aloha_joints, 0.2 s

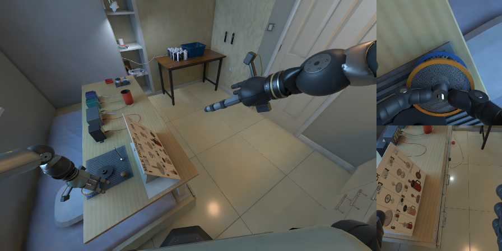R joints 116 72 -75 142 -68 3 -135, 480 -168 498, 64 44 -63, 57 -82 0, 126, tips 0 -75 145, 23 74 147, 0 74 147, -23 74 147. L joints 86 74 -118 98 -59 -6 16, 421 480 43, 0 1 -100, 12 99 1, 15, tips 0 18 129, 23 -78 145, 0 -14 130, -23 -89 140. Torso joints 790. Base. Camera 135 -8 739, 70 -7 -71, -10 -99 0
[1.500, 1.288, -2.052, 1.710, -1.026, -0.102, 0.283, 0.12, 0.000, 0.018, 0.129, 0.023, -0.078, 0.145, 0.000, -0.014, 0.130, -0.023, -0.089, 0.140, 2.028, 1.250, -1.307, 2.477, -1.190, 0.050, -2.350, 1.00, 0.000, -0.075, 0.145, 0.023, 0.074, 0.147, 0.000, 0.074, 0.147, -0.023, 0.074, 0.147, 0.790, 0.000, 0.000, 0.000]

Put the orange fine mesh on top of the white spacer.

[1.544, 1.282, -2.014, 1.732, -1.104, -0.089, 0.318, 0.15, 0.000, 0.021, 0.128, 0.023, -0.077, 0.145, 0.000, -0.017, 0.130, -0.023, -0.089, 0.140, 2.028, 1.251, -1.307, 2.477, -1.189, 0.050, -2.351, 1.00, 0.000, -0.075, 0.145, 0.023, 0.074, 0.147, 0.000, 0.074, 0.147, -0.023, 0.074, 0.147, 0.790, 0.000, 0.000, 0.000]
